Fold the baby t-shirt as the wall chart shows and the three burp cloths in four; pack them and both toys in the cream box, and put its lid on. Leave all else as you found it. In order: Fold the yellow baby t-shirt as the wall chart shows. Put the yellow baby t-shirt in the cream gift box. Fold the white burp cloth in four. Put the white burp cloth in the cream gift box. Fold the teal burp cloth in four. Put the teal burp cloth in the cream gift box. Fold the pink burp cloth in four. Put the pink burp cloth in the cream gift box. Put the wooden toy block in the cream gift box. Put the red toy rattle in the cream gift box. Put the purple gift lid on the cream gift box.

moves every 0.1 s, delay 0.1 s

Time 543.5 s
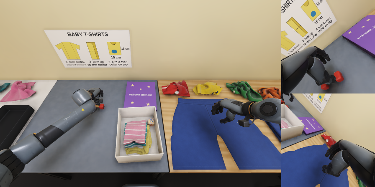C549 R592627325500600500474500597030t517524623i526570625m506570624r485570621e599609221 L427662381500599514501514401051t517487623i527419625m506419625r487460567e398602266 E500549

hold
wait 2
L500502499
L500504498501500500500
L499505498502500500500
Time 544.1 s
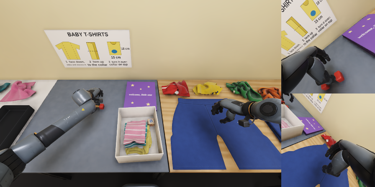C549 R592627325500600500474500597030t517524623i526570625m506570624r485570621e599609221 L427662381499599514501514401051t517487623i527419625m506419625r487460567e398602266 E500549

L499505498503500500500
L499505498
L499506498502501500500
L499506498502501500500
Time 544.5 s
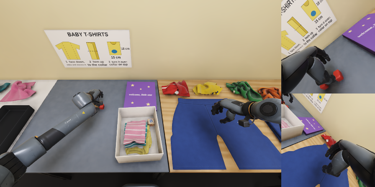C549 R592627325500600500474500597030t517524623i526570625m506570624r485570621e599609221 L426665380499598517501517402051t517487623i527419625m506419625r487460567e399604264 E500549

L500506498502500499500
L500505498503500499500
L499505498
L499505498502501500500
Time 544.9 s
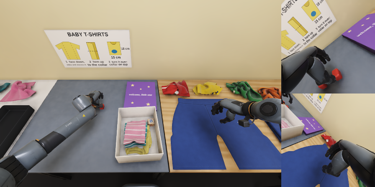C549 R592627325500600500474500597030t517524623i526570625m506570624r485570621e599609221 L426667380500598520501520402051t517487623i527419625m506419625r487460567e400606262 E500549

L499505499503501500500
L499506499
L500506499502500500500
L500506499503500500500
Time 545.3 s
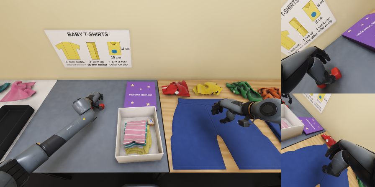C549 R592627325500600500474500597030t517524623i526570625m506570624r485570621e599609221 L426670379500597524500524403051t517487623i527419625m506419625r487460567e401608260 E500549

L500506499
L500505500501501500500
L500506500501501500500
L499506500
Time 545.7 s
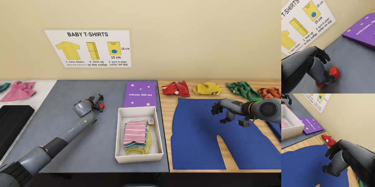C549 R592627325500600500474500597030t517524623i526570625m506570624r485570621e599609221 L426672379501596526499526404051t517487623i527419625m506419625r487460567e403610259 E500549

L500506500501500500500
L500505500t500499500i500501500m500501500
L500506499
L500505500
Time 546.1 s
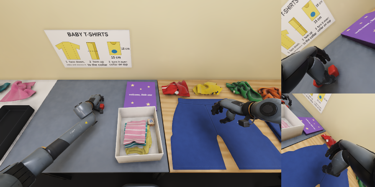C549 R592627325500600500474500597030t517524623i526570625m506570624r485570621e599609221 L426675379501596527499527404051t517487623i527419625m506419625r487460567e405611259 E500549

L500506500
L500506501
L500506500i500501500m500501500
L500505501
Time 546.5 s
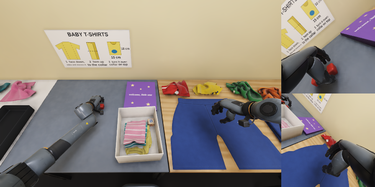C549 R592627325500600500474500597030t517524623i526570625m506570624r485570621e599609221 L426677379501596527499527404050t517486623i527420625m506420625r487460567e406612259 E500549

L500505500
L500505501
L500506501
L500505501
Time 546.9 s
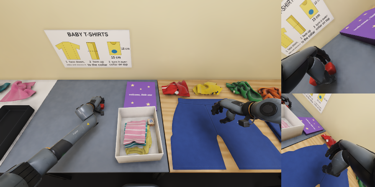C549 R592627325500600500474500597030t517524623i526570625m506570624r485570621e599609221 L426680379501596527499527404049t517486623i526421625m506421625r487460567e408613259 E500549

L500503501
Lt500499500
hold
hold
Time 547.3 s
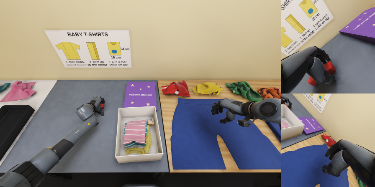C549 R592627325500600500474500597030t517524623i526570625m506570624r485570621e599609222 L426681380501596527499527404049t517486623i526421625m506421625r487460567e409613260 E500549

Lt500494500i499505500m500506500
Lt500489500i499511500m500511500
Lt500488500i499512500m500512500
Lt500491500i500505500m500506500
Lt500499500m500502499
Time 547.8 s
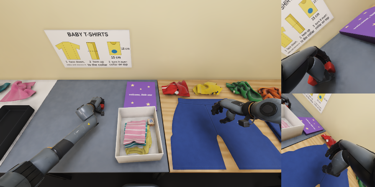C549 R592627325500600500474500597030t517524623i526570625m506570624r485570621e599609221 L426681380501596527499527404032t516479624i526430625m506430625r487460567e409613260 E500549

Lt501490498i500504499m500505498r500500498
Lt502483495i499509497m500509496r500500497
L500501500t502480494i499510497m500510496r500500497
Lt502479494i499511497m500512496r500500497
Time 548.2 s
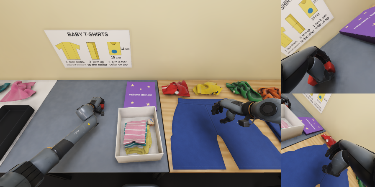C549 R592627325500600500474500597030t517524623i526570625m506570624r485570621e599609221 L426681380501596527499527404030t517478623i526431624m506431624r487459565e409613260 E500549

Lt502479495i499510498m500511497r500500497
Lr500500497
Lr500500497
hold
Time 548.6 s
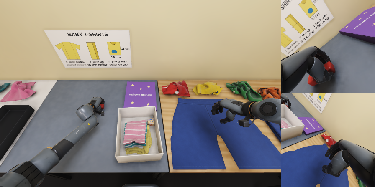C549 R592627325500600500474500597030t517524623i526570625m506570624r485570621e599609221 L426681380501596527499527404030t516477623i525431624m506431625r487459561e409613260 E500549

Lr500499497
hold
hold
Lr500499499
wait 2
L500496500
